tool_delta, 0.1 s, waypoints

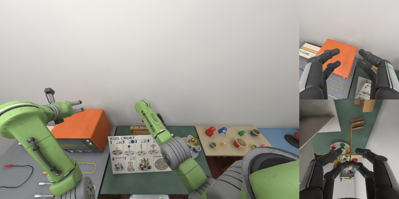R 91 666 410, 54 84 -2, 1 2 100, 32, tips 18 -24 146, 18 23 146, -18 9 146, -18 -5 145. L -388 376 335, -23 64 73, 95 0 30, 46, tips 18 31 146, 18 -32 146, -18 -31 147, -18 31 146. Base. Camera 1678, 0 69 72, 100 0 0

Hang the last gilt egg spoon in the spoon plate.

R449500526505485508501t500500500i500501500m500486493r500513494 L500501501500500501499i500499500m500500500r500500500 B500500500
